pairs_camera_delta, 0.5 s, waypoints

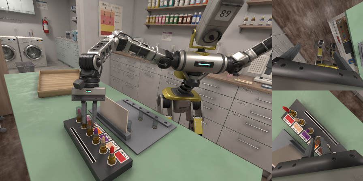R -172 107 505, -4 100 7, -98 -2 -18, 21. L 633 -77 602, -9 92 37, -99 -6 -9, 110. Base. Camera 398, 9 -92 -37

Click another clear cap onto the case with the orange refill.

R: position x=-1 y=+7 z=+5 rotation rx=-6.7 ry=-0.2 rz=-1.1 grip=-21 | L: position x=+0 y=+0 z=+0 | base forward=+0 left=+0 turn_left=+0.0
